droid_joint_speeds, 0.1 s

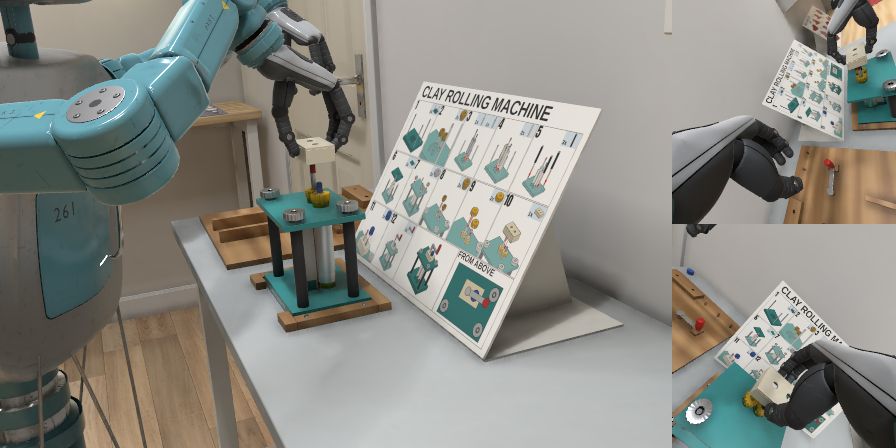R joints 103 17 -63 105 65 -95 52, 521 6 216, 0 0 -100, 88 48 0, 35, tips 15 22 124, 24 71 125, 7 72 125. L joints 130 78 -78 125 95 -86 36, 448 301 261, 0 0 -100, -97 26 0, 28, tips 15 -25 125, 24 -68 125, 6 -68 125. Torso joints 181. Base. Camera 730 -923 393, -19 94 -29, 98 17 -8

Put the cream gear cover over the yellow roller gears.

[-0.05, 0.02, -0.03, 0.04, -0.05, 0.03, 0.01, 0.79, 0.000, 0.000, 0.000, 0.000, 0.000, 0.000, 0.000, 0.000, 0.000, 0.00, 0.00, 0.00, 0.00, 0.00, 0.00, 0.00, 0.71, 0.000, 0.000, 0.000, 0.000, 0.000, 0.000, 0.000, 0.000, 0.000, 0.000, 0.000, 0.000, 0.00]
